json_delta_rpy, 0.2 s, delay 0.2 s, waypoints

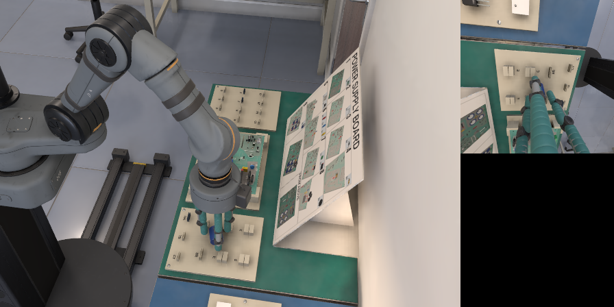R 531 -81 839, 0 0 -100, -69 -73 0, 45. Base. Camera 656 -700 1775, -10 67 -73, 99 15 0

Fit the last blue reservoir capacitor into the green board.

{"arm": {"position": {"x": 0.2, "y": 0.8, "z": -3.0}, "rotation": {"roll": -0.2, "pitch": 0.0, "yaw": -0.3}}, "base": {"forward": 0.0, "left": 0.4, "turn_left": 0.0}}
